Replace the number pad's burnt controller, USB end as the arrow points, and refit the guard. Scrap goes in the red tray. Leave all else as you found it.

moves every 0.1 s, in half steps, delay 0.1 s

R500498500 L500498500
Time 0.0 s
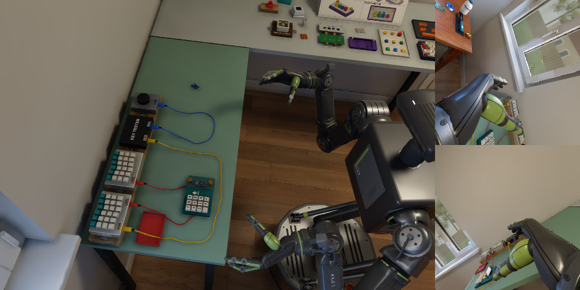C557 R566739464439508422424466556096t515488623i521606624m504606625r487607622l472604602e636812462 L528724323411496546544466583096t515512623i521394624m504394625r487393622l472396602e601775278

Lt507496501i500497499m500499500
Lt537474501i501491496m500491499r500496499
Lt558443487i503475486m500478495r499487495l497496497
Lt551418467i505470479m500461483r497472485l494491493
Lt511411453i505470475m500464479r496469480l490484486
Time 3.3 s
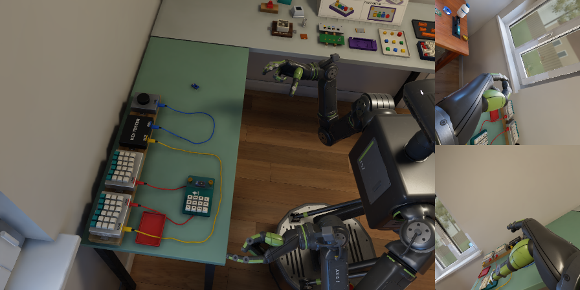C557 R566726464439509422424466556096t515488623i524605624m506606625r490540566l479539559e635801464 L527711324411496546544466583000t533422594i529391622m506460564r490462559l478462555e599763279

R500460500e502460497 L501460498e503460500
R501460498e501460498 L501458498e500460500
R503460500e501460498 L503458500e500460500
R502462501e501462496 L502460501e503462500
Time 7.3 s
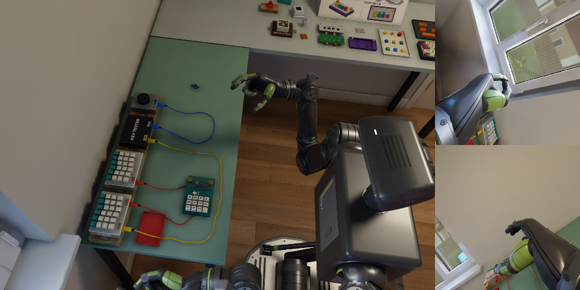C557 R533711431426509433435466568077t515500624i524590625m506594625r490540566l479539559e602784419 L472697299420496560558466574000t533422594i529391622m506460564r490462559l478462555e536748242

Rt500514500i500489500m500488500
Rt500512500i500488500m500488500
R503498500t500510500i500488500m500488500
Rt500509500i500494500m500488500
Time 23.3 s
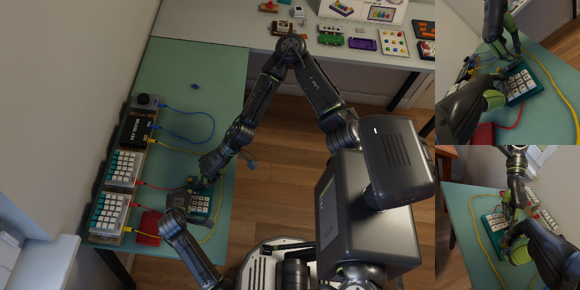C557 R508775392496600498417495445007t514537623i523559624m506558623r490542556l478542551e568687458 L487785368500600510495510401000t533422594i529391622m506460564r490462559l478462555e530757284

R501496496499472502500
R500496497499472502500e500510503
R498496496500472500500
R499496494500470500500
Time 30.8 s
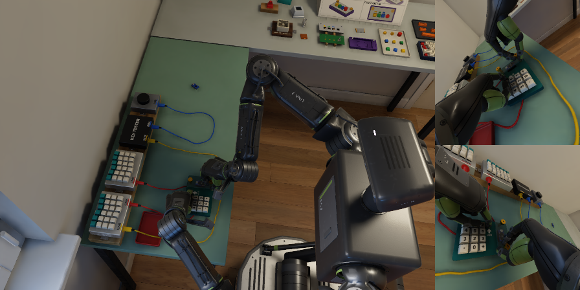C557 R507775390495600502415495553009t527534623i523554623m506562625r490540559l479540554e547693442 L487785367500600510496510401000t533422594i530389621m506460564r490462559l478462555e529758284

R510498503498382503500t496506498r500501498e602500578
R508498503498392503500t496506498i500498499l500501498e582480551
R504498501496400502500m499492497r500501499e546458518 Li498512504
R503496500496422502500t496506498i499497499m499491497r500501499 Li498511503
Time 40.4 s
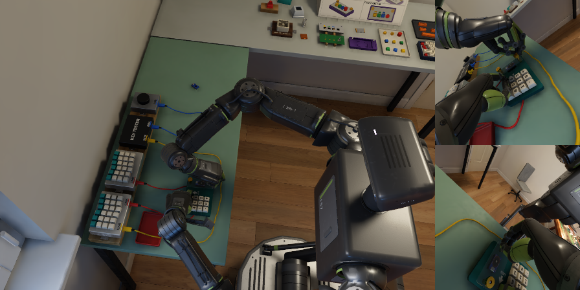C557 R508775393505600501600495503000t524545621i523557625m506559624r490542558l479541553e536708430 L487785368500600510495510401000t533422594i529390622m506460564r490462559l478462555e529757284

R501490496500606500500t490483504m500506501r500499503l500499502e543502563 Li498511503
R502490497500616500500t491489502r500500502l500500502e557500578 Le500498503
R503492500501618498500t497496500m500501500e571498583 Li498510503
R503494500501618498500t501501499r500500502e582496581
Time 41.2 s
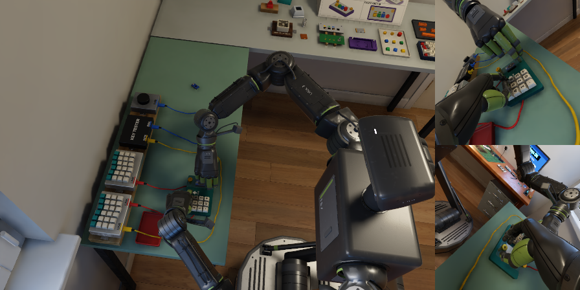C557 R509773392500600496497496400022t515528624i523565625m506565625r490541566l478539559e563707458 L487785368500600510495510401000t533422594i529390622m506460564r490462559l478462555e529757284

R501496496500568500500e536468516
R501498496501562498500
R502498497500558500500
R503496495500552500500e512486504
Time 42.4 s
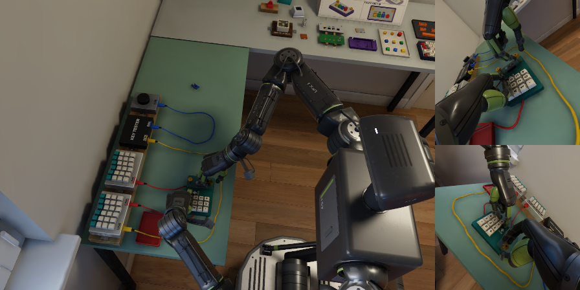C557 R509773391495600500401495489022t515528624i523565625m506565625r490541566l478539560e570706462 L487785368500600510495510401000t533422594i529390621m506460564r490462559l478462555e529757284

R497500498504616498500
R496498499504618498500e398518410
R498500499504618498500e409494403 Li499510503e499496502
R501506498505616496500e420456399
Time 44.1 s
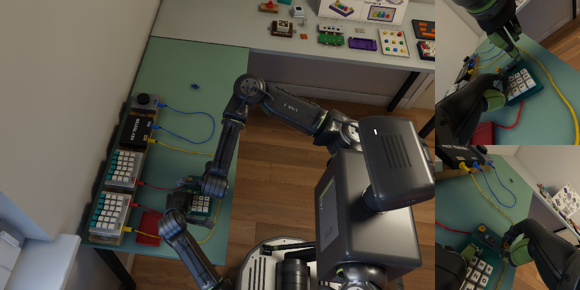C557 R508774391500600505504495600016t515530625i524561625m506561624r490541565l479539558e535699426 L487785367500600510495510401000t533422594i529389621m506460564r490462559l478462555e529757284

Rt502519494r500500497
Rr500500497l500500498
Rl500500498
Rr500500497l500501498
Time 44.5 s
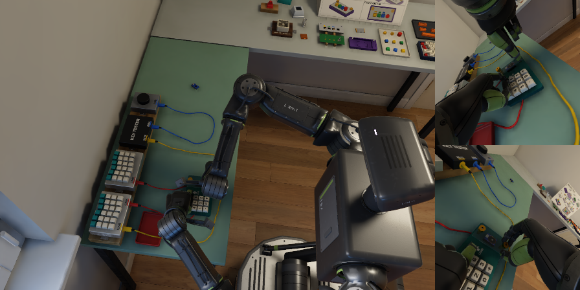C557 R508774391500600505504495600014t515531625i524560625m506559624r490540562l479540556e535699426 L487785367500600510495510401000t533422594i529389621m506460564r490462559l478462555e529757284

Rr500500497l501501498
Rl500501498
Rr500501497l500501498 Li499514504
Rl500500498
Rl500501498
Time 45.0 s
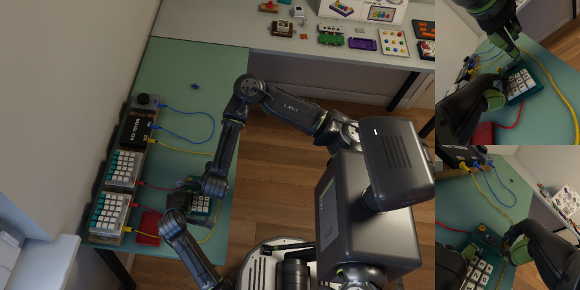C557 R508774391500600504504496600014t515531625i524560625m506559624r490541557l479541552e535699426 L487785367500600510496510401000t533422594i529390621m506460564r490462559l478462555e529757284

Rr499501499
hold
Rr499501499
Rr500501499
Li498514504
hold
hold
hold
hold
hold
hold
hold
Li498515504
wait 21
R500498503501496498500
R502498504500456500500
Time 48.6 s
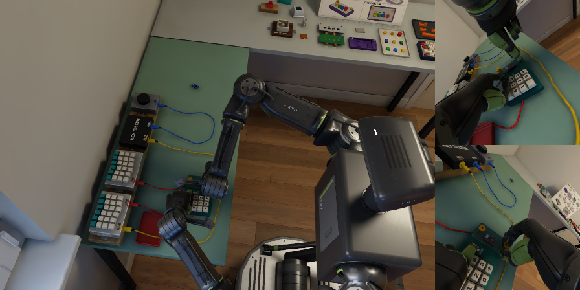C557 R508774391500600504504496600014t515531625i524560625m506559624r490543556l478542551e535699426 L487785368500600510496510401000t533422594i529390621m506460564r490462559l478462555e529757284

R505498503499410502500e523470533
R507500505499386502500
R507500505500380500500e548470567
R508500503500380500500e566488589 Li499514504
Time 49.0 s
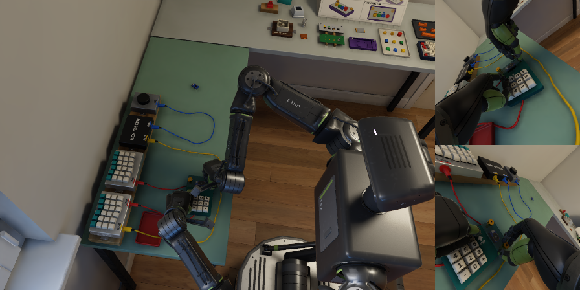C557 R508774391497600503452495588014t522530625i524559625m506560624r490543556l478542551e539694432 L487785368500600510496510401000t533422594i529390621m506460564r490462559l478462555e529757284

R510500503499380502500e586506603
R511498505499378502500t490515495e603504600
R509498504499380502500t490512496i499498500m500491498e603494583
R507496500498398503500e583490557
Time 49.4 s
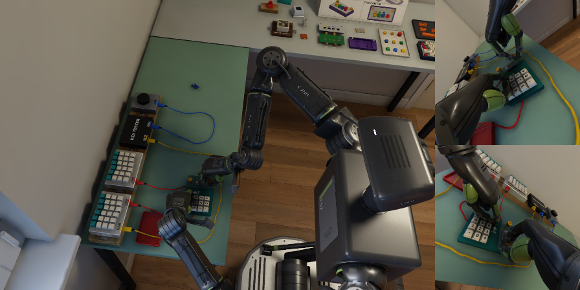C557 R508774391495600501402495518001t522543621i523555624m506562624r490543556l478542551e556693451 L487785368500600510496510401000t533422594i530390621m506460564r490462559l478462555e529757284

R504496501496418502500i499497499m500491497
R504498501497426500500t496508497i500496498 Li498514504
R503496500497438500500m500490496e512466497
R503496500498456503500 Li497513504
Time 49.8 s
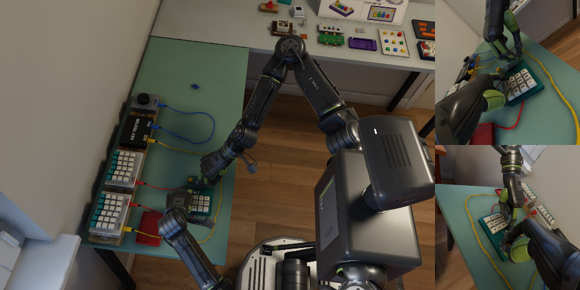C557 R509775392496600498412495454000t521543621i522554623m506562625r490543556l478542551e568688458 L487785368500600510496510401000t533422594i529391621m506460564r490462559l478462555e529757284

R500496500498466503500i500499500
R500496500499470502500
R497496500499470502500e500510503
R497496500502470501500
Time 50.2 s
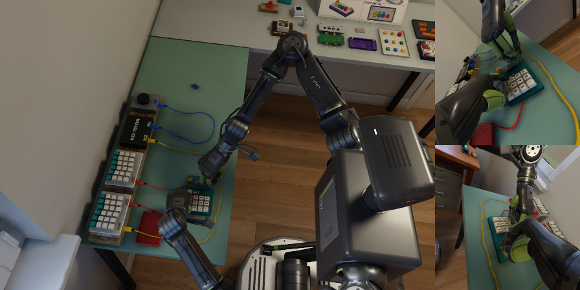C557 R509775392496600496430495428000t521544621i523552623m506561625r490543556l478542551e569687458 L487785368500600510495510401000t533422594i529391622m506460564r490462559l478462555e529757284

R498496499502470501500
R498496499499468502500
R497498500499454502500t495506498m500493497e509578521
R497498500500438500500t495505498e493584510
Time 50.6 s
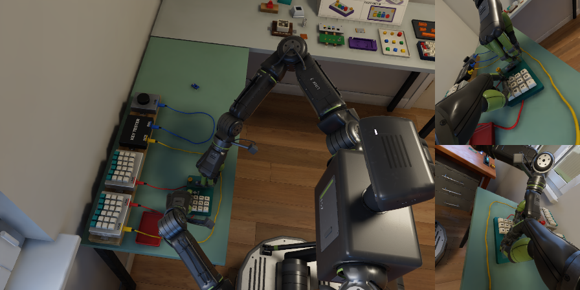C557 R509775392497600496447495416000t522544621i523552623m506559625r490543556l478542551e570694461 L487785368500600510495510401000t533422594i529391622m506460564r490462559l478462555e529757284

R499496502499428502500t494504499i500500501m500494498
R497498500499414502500t494503499i500501501m500495498
R496498499499396502500t494503499 Li498512503
R496498499499384502500t494501499i500502500m500496498
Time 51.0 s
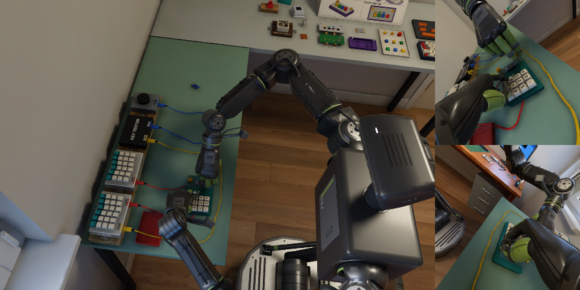C557 R509775392500600495497495400000t522543622i523553624m506559625r490543556l478542551e565707460 L487785368500600510495510401000t533422594i528391622m506460564r490462559l478462555e529757284

R494498498499382502500t494499500i500501500m500497499e409508425
R495498497500382503500t493498501i500501500r500500501l500499501 Li499511503
R496498495500380503500t493500500r500500502l500499502e421494411
R495498494502380501500t494504499i500498499m500496498e434490413
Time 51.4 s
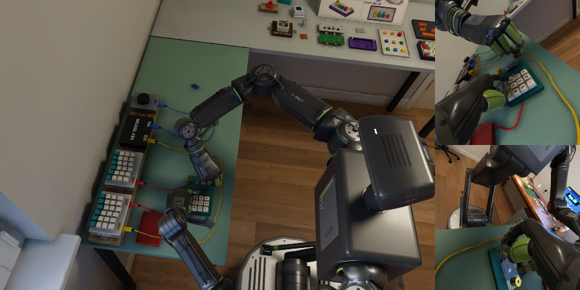C557 R509774393503600496574495433000t523542622i523555624m506558625r490543556l478542551e547710446 L487785368500600510495510401000t533422594i528391622m506460564r490462559l478462555e529757284

R496498492502380501500t493503500i500499500m500497499r499500500l500501500e447488420
R499500492500414500500t493500500i500500501m500498499r499500500l501500500e466490444
R500498493501470498500t492494501i500504501m500502500r500500502l501500502 Li498510503
R502496494503532500500t491488501i500508500m500506500r501498506l501498505
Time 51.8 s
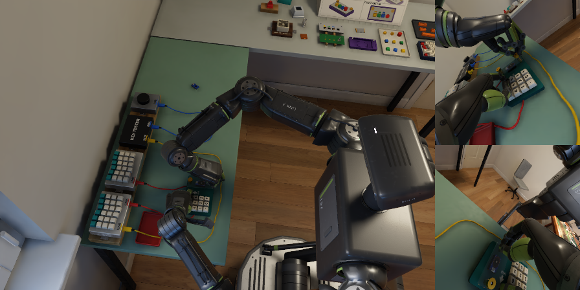C557 R508774393505600499600495505000t524543623i523556625m506558625r489542557l478542552e537708431 L487785368500600510495510401000t533422594i529391621m506460564r490462559l478462555e529757284

R502494494502582501500t491487502i500508501m500507501r500499504l500499503
R502492497503608500500t491489501i500506500e546504567 Le499496504
R504492501504616498500t494494500m500502500r500500502l500500502e559498576
R503492502501618498500t499498500e571494583 Le499498504
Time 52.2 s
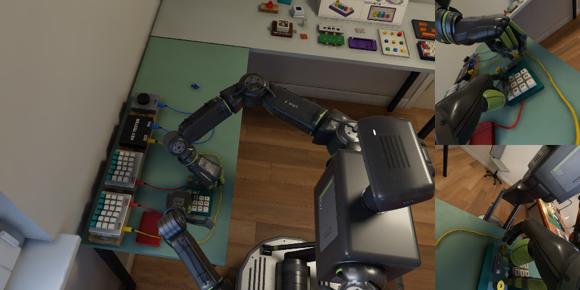C557 R508774392504600497591495458020t515529624i523564626m506564626r490541562l478540556e542709439 L487785368501600510495510401000t533422594i529390621m506460564r490462559l478462555e529757284

R504496501501618498500t501501500e584492582
R504496501501616498500r500500502l500500501
R503498500501616498500e591484565
R502498497500604500500l501500501
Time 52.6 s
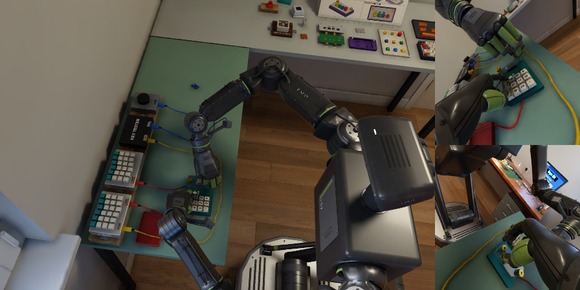C557 R509773392501600495515495401022t514528624i523565625m506565625r490541565l478540558e563706459 L487785368500600510495510401000t533422594i529390621m506460564r490462559l478462555e529758284

R503496495500582500500r500499501
R502496497500566500500 Li498511504
R501500498500562500500l500499501
R502500497500556500500
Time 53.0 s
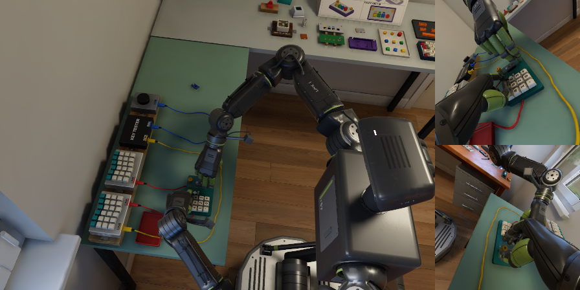C557 R509773392498600495456495410022t515528624i523565625m506565625r490540566l479540559e572701463 L487785368500600510495510401000t533422594i529390621m506460564r490462559l478462555e529758284

R505498496501550498500e509480501
R505498493500548497500e510506507
R503498495501550498500e512528511
R501500498501552498500
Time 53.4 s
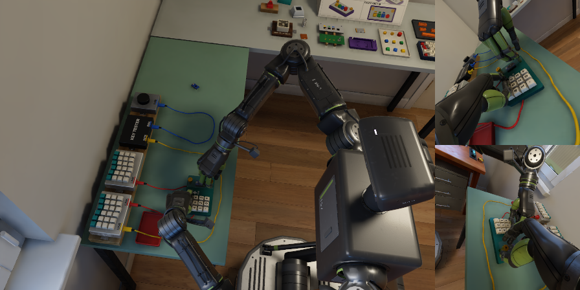C557 R509773391496600496429495430022t515528624i523565625m506565625r490540566l478539560e574700464 L487785368500600509495509401000t533422594i529390622m506460564r490462559l478462555e529757284

R501500498501560498500
R500498497503568500500
R497498498503576500500
R497500498503592500500e427516460 Li498510503
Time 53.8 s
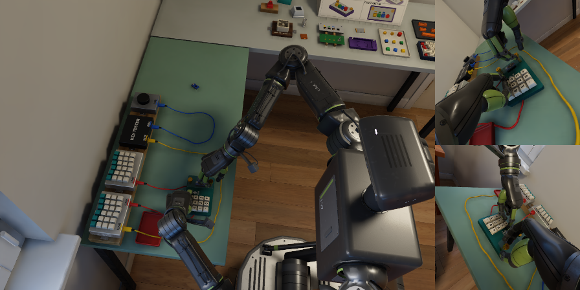C557 R509773391495600498405495468022t515528624i523565625m506565625r490540566l478539560e572706464 L487785368500600510495510401000t533422594i529390622m506460564r490462559l478462555e529757284

R497502498504608498500
R497500498504616498500e390512416
R497500498504618498500
R498502499504616498500e409492403 Le500500503
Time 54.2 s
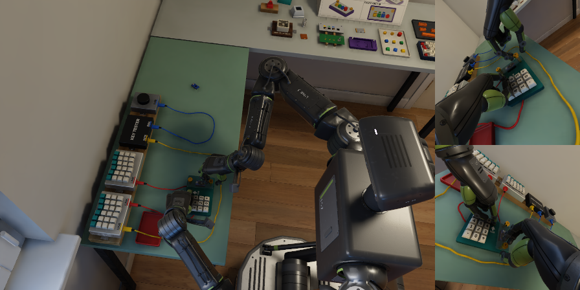C557 R508773391495600501410495542022t515528624i523565625m506565625r490540566l478539560e554709452 L487785368500600510495510401000t533422594i529390622m506460564r490462559l478462555e529757284

R501506498503616495500e421454397
R499504502505618496500e438430401 Li497510503
R499502502504612498500e457442415
R499500502503570500500
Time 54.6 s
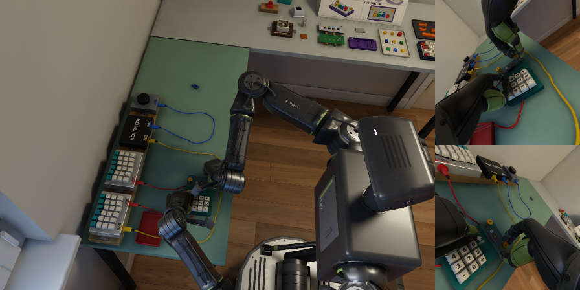C557 R508774391498600504474495596022t515528624i523565625m506565625r490540566l478539560e537702432 L487785368500600510495510401000t533422594i529390621m506460564r490462559l478462555e529757284

R500498500500526500500e493490483
hold
Li498511503
Li498511503
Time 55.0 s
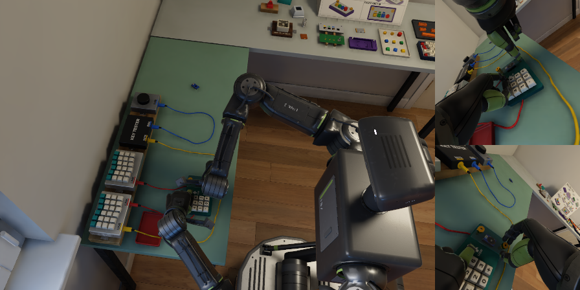C557 R508774391500600505505495600022t515528624i523565625m506565625r490540566l478539560e535698426 L487785368500600509495509401000t533422594i529390621m506460564r490462559l478462555e529757284

hold
hold
R499498502
Li498512503
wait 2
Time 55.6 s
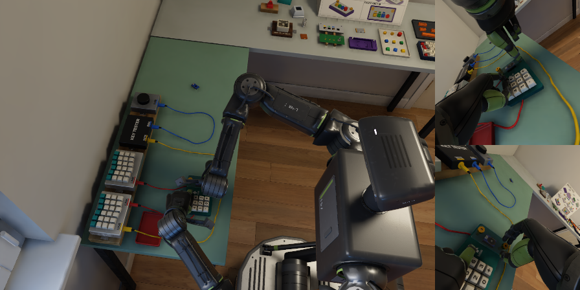C557 R508774392500600505505495600022t515528624i523565625m506565625r490540566l478539560e535698426 L487785368500600510495510401000t533422594i529390621m506460564r490462559l478462555e529757284

Rt500505500i500496500m500495500 Li498513504
Li498512504
Rm500495500
Rt501502499m500499500 Li498513504
Rt501507498i500499500m500498499l500500499
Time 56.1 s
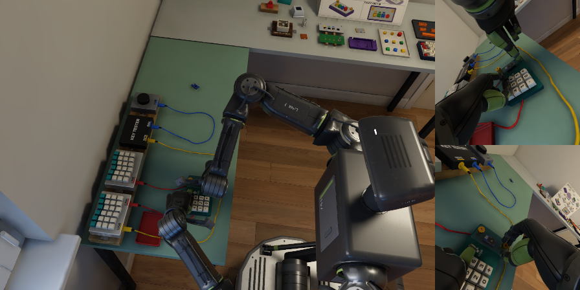C557 R508774391500600505505495600016t514530625i523561625m506560625r490540566l478539560e535698426 L487785367500600510495510401000t533422594i529389621m506460564r490462559l478462555e529757284

Rt501513497i500496499m500496498r500500497l501500498
Rt502517495i499493498m500493497l501500497 Li498514505
Rr500500497
R500500500500474500500t502514495i499493498m500494498r500500497l501501497
